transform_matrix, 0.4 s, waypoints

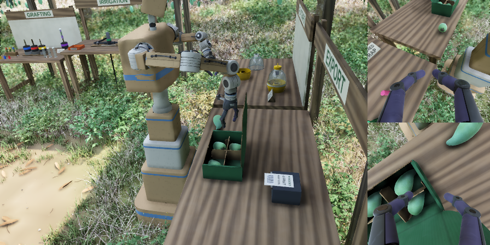R 464 -252 137, -7 6 -100, 56 83 1, 65, tips 0 -41 146, 0 40 146. L 288 342 182, 33 -64 -69, -88 -47 1, 14, tips 0 15 146, 0 -15 147. Base. Camera 629 -1610 921, -25 83 -49, 97 24 -9
right matrix: -0.828 0.557 -0.067 0.464 0.554 0.831 0.057 -0.252 0.087 0.010 -0.996 0.137; gripper: 0.065; thumb: 0.000 -0.041 0.146; index: 0.000 0.040 0.146
left matrix: 0.328 -0.884 0.334 0.288 -0.610 -0.468 -0.639 0.342 0.721 0.006 -0.693 0.182; gripper: 0.014; thumb: 0.000 0.015 0.146; index: 0.000 -0.015 0.147
base: 0.000 0.000 0.000

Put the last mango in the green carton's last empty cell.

right matrix: -0.623 0.711 -0.325 0.409 0.627 0.703 0.335 -0.109 0.467 0.005 -0.885 0.115; gripper: 0.066
left matrix: 0.327 -0.884 0.334 0.288 -0.611 -0.467 -0.639 0.343 0.721 0.005 -0.693 0.182; index: 0.000 -0.016 0.147
